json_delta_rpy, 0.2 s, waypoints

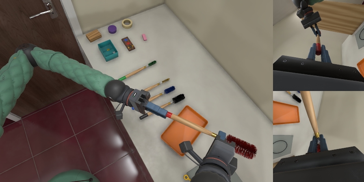R 818 -8 404, 76 35 -55, 37 45 81, 10. L 710 143 364, 52 -83 21, 18 -13 -97, 17. Camera 529 38 927, 22 36 -91, 89 -45 4

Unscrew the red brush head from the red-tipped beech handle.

{"right": {"position": {"x": -0.4, "y": -0.2, "z": -0.4}, "rotation": {"roll": 4.9, "pitch": -7.1, "yaw": 1.4}, "grip": 0.00}, "left": {"position": {"x": 1.4, "y": 1.6, "z": 0.6}, "rotation": {"roll": -11.4, "pitch": 16.3, "yaw": -5.2}, "grip": 0.00}}
